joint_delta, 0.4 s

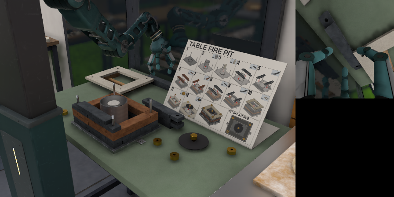R joints -11 42 66 -40 -98 -107, 608 30 80, 1 -1 -100, -32 95 -1, 73, tips 0 -44 152, 38 22 153, -39 22 152. Torso joints 713. Base. Camera -520 -783 603, 71 56 -44, 61 -79 -2

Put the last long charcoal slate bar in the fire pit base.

R507502442510550520501t500500500i499500500m500500500
